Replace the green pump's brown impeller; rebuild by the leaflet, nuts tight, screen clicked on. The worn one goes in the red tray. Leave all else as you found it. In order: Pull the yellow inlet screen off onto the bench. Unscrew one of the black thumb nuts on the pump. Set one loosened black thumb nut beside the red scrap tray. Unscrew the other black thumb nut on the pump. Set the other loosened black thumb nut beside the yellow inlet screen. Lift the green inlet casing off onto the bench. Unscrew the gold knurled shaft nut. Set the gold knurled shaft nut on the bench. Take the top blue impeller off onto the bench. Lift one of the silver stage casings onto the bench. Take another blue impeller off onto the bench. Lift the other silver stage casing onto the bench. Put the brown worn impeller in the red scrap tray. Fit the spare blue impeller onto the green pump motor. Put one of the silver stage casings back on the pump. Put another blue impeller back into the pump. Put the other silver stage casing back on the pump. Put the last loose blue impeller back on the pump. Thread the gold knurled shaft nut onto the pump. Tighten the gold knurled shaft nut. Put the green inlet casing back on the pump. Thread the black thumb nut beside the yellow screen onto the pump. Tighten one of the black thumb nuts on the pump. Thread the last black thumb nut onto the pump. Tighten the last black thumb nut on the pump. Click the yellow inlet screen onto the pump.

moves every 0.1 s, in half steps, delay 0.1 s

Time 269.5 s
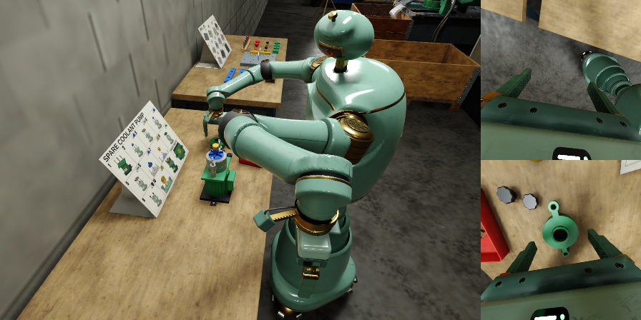C538 R474698546500600500401500516100e534626584 L528623329499600500512500599110e498587391

R501498498
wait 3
R500510500
R501522498
R503534499500498500500
R503540499
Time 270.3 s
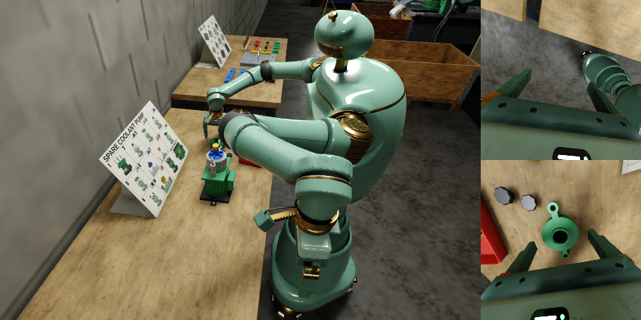C538 R474700546500600500401500517100e533628583 L528623329499600500512500599110e498587391

R502536501
R500526500
R500514500
hold
hold
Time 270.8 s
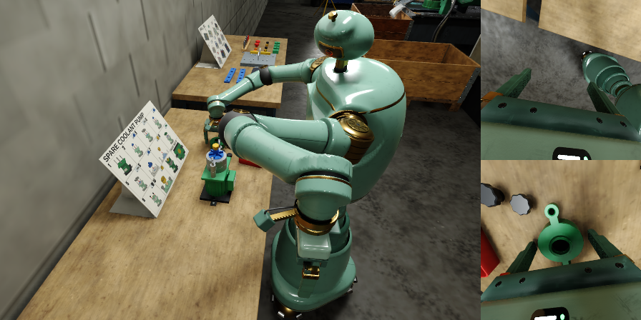C538 R474709546500600500401500516100e533632581 L527623329499600500512500599110e498587391

hold
hold
R502498501500500500460
R502498501500500500460
R500498500500500500460
R501500498500500500490
